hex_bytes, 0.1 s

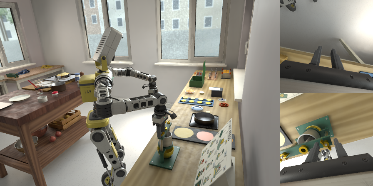R 82 590 929, 0 100 0, -49 0 -87, 44. L 80 680 1628, 0 100 0, 40 0 92, 28. Base. Camera 807, -2 35 94, 100 6 0

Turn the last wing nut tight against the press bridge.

8088088028027FC81299C800800800800800800BF4800800800
